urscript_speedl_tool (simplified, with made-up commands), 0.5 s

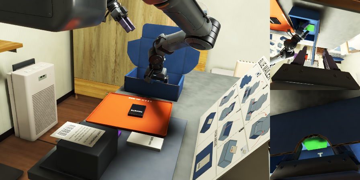R 146 454 1160, 14 89 43, -95 0 32, 91. L -11 188 1299, 67 71 -23, 33 0 94, 55. Base. Camera 1403, 3 38 92, 100 -7 0

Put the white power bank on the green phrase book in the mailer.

right: speedl(in_tool([-0.017, 0.000, -0.034, 0.00, 0.00, 0.00]), a=5)
right: rq_move(14)
left: speedl(in_tool([0.000, 0.000, 0.000, 0.00, 0.00, 0.00]), a=5)
left: rq_move(107)
set_base([0.000, 0.000, 0.000])
